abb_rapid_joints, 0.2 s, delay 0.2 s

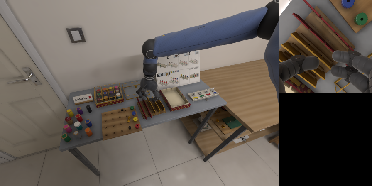R joints 107 21 -113 110 -69 9 114, 690 -13 75, 0 0 -100, 45 89 0, 22, tips 0 -23 158, 15 21 160, -15 21 160. Torso joints 654. Base. Head 4 43. Camera 140 3 654, 72 5 -69, 7 -100 0
MoveAbsJ [106.6,21.1,-112.8,109.7,-69.3,8.6,113.7], vmax, fine, tool0;
g_MoveTo 21.9;
Set_thumb [0.0,-23.0,158.3];
Set_index [15.2,21.4,160.3];
Set_middle [-15.2,21.3,160.0];
Set_torso [653.9];
Set_base [0.0,0.0,0.0];
Set_head [4.2,43.3];

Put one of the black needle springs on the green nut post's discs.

MoveAbsJ [104.3,12.9,-108.6,108.1,-71.0,8.6,138.1], vmax, fine, tool0;
g_MoveTo 22.1;
Set_index [15.2,21.9,160.2];
Set_middle [-15.2,21.4,159.9];
Set_head [4.1,43.2];
